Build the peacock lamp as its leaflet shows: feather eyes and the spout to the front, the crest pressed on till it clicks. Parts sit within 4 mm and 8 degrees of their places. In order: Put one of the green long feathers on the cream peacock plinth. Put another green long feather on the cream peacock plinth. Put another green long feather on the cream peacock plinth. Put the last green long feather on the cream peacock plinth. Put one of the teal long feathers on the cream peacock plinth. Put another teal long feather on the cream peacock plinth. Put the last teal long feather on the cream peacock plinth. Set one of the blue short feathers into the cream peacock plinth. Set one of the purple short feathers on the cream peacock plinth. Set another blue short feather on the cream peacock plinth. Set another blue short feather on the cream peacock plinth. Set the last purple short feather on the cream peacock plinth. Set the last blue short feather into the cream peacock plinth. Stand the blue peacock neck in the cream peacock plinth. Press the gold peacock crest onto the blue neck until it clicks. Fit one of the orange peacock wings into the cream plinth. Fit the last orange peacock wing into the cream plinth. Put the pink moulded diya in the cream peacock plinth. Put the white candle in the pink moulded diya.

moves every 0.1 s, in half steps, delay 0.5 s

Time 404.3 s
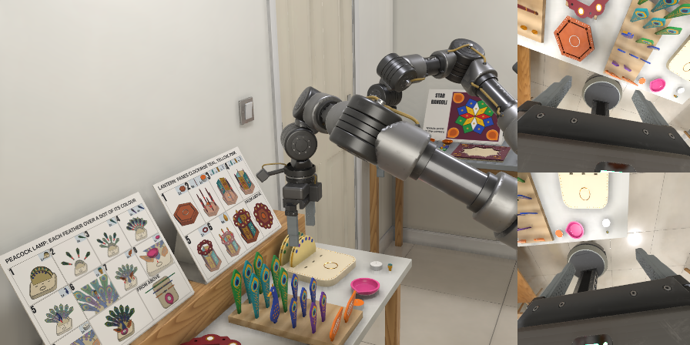C517 R583628643500600500538500593110e641555660 L516633548500600500538500593110e543561492

hold
R500496500 L500496500
R500488500e500488500 L500488500e500488500
R500474500e500474500 L500474500e500474500
R501462498e500460500 L501462498e498462499
R502452499e500454500 L501452498e500454500
R501442498e501448498 L500442500e504448501
R500442500e501448498 L502442501e504446501
R500444500e501448498 L502446501e504448501
R500450500e501452498 L500450500e502452501
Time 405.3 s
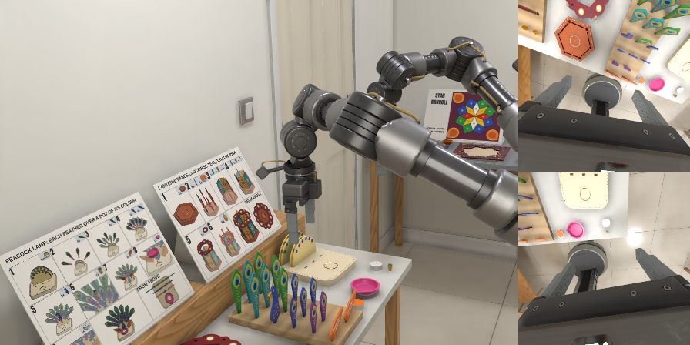C517 R582625643500600500538500593110e641551660 L516630548500600500538500593110e543557492

R500454500e500454500 L500454500e500456500
R500456500e500456500 L500456500e500456500
R500458500e499456502 L500458500e498456499
R500456500e499454502 L500456500e498454499
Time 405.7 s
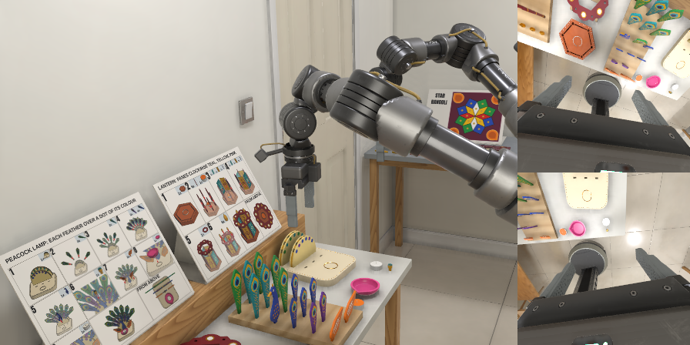C517 R583614643500600500538500593110e641541660 L516619548500600500538500593110e543546492

R500452500e500450500 L500450500e498450499
R501448498e500450500 L501448498e500450500
R501450498e500452500 L501452498e500452500
R501452498e500454500 L501454498e500454500
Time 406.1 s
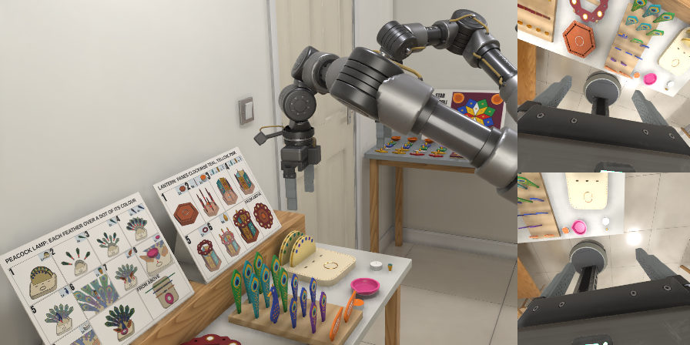C517 R583605643500600500538500593110e641532660 L516610548500600500538500593110e543538493

R500454500e500454500 L500454500e500454500
R500454500e500454500 L500454500e500454500
R500456500e500454500 L500456500e500454500
R500464500e499458502 L500464500e496460499
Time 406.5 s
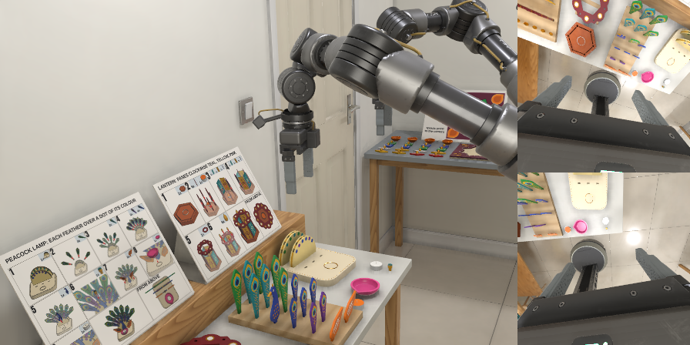C517 R583596643500600500538500593110e641522660 L516601548500600500538500593110e543528493

R500476500e499468504 L500474500e494470498
Le496484499
hold
hold
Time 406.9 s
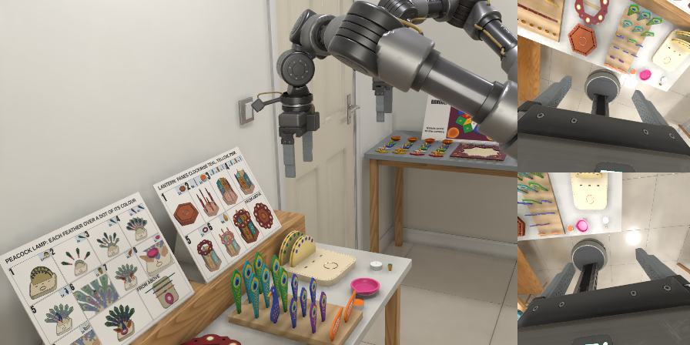C517 R583587643500600500538500593110e641514660 L516592548500600500538500593110e543519492

hold
hold
hold
B503500501
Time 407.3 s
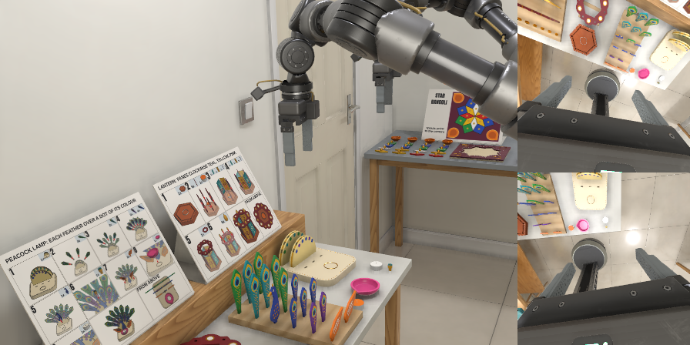C517 R583583643500600500538500593110e641509660 L516588548500600500538500593110e543515492

R500498500 B512500503
B524500507
B536500510
B547501513
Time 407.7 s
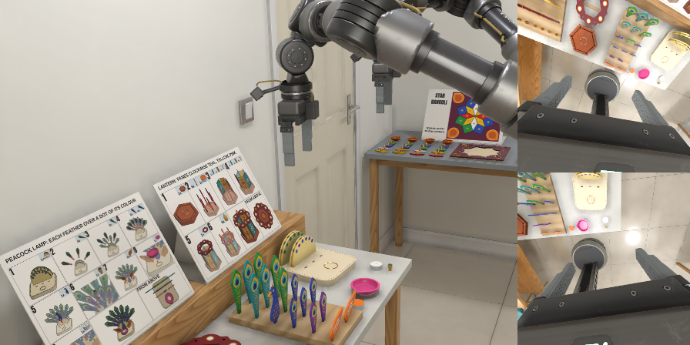C517 R583583643500600500538500593110e641509660 L516588548500600500538500593110e543515492

B556501516
R492502500 B561501517
B563501516
B562501517
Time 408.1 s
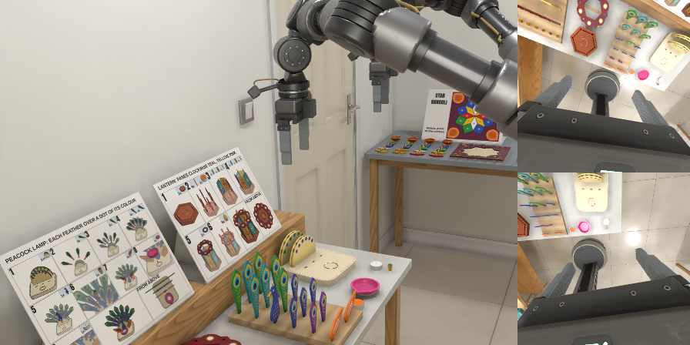C517 R574582644500600500536500593110e631509663 L509587548499600500536500593110e535515494

B558501516
B552501515
B542501511
B532500508
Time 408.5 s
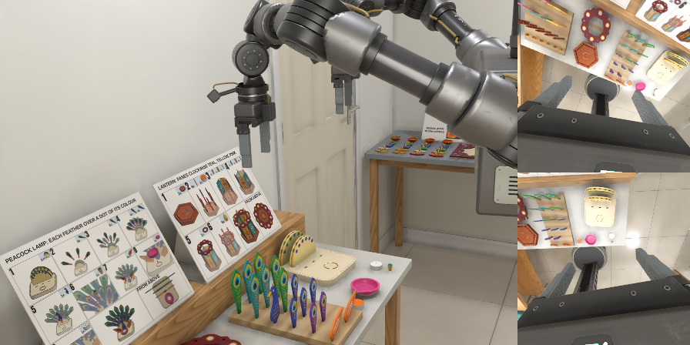C517 R547583648500600500532500595110e601509670 L486588550500600500532500595110e513515496

B519500504
hold
hold
hold
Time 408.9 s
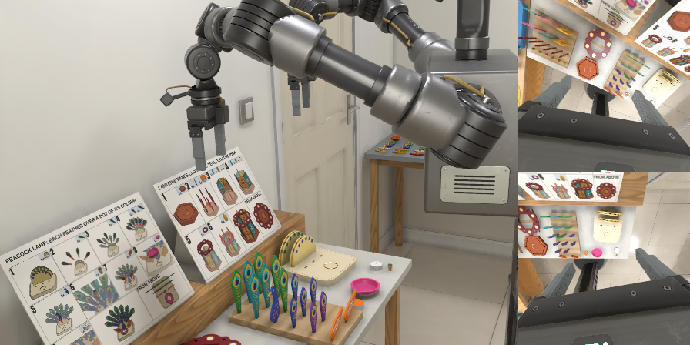C517 R519583651501600500528500596110e574509675 L463588550500600500528500596110e494515497

hold
hold
hold
hold
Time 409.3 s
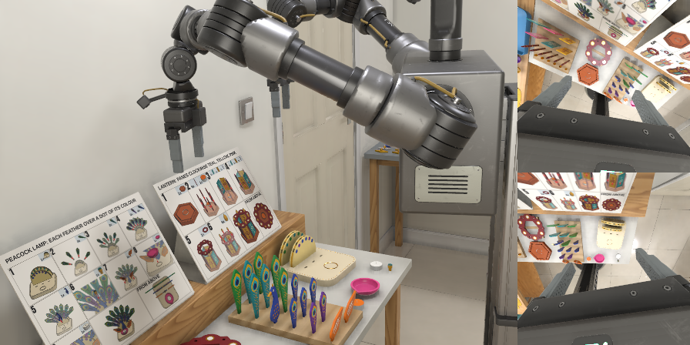C517 R511583652501600500527500596110e568509676 L456588550500600500527500596110e490515498

hold
hold
hold
hold
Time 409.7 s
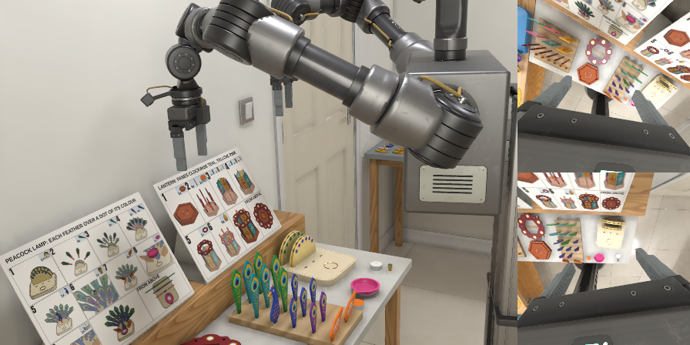C517 R512583652500600500527500596110e568509676 L457588550500600500527500596110e490515498

R495532490501488498500e491500495
R493566481502476499460e480500490
R494598477505466497460e464516489
R494608477505462497460e454534495
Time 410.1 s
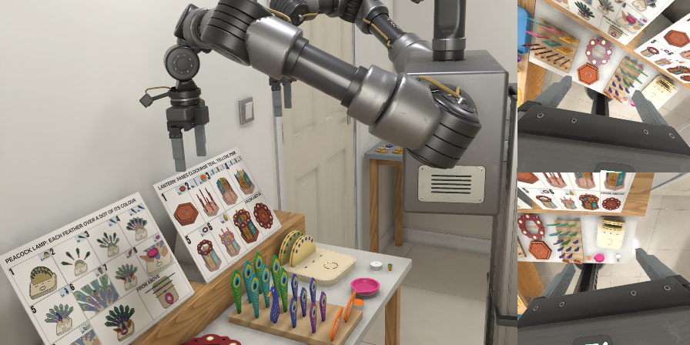C517 R513582652500600500527500596110e568509676 L458587550500600500527500596110e490515498

R493618475504458495460
R491618472504458495460
R491616468503458497460
R492612462503458497460
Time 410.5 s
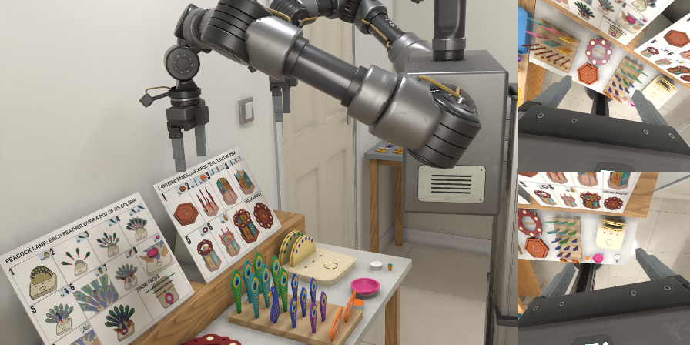C517 R511590650501600501517499599110e565510675 L457587550500600500527500596110e490515498

R491608453504458495472e429576479
R491604447504458495500e425578465
R486600440502458494500e425566451
R484596435502458494500e426560439
